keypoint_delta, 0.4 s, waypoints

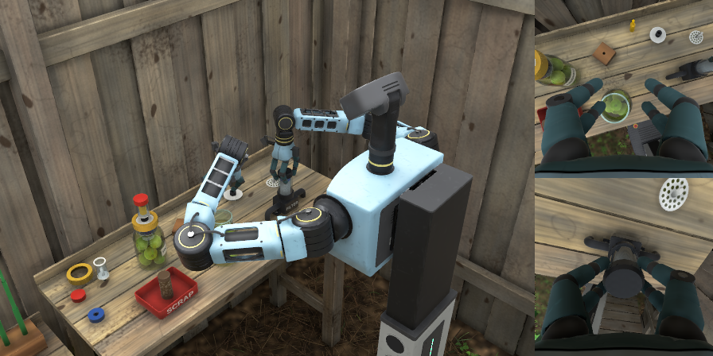R 22 1137 1622, 0 100 0, 53 0 85, 34, tips 19 -25 129, 19 25 130, -19 27 131, -19 -27 130. L -173 1021 1405, -24 86 45, 88 0 48, 54, tips 19 35 131, 19 -35 131, -19 -35 131, -19 35 131. Base. Camera 1278, -2 58 82, 100 3 0

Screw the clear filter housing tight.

R503459499474500462526499543t500478501i500523500m500519500r500480500 L500500500505500502497500497t500500500i500500500m500501500r500499499 B500500500
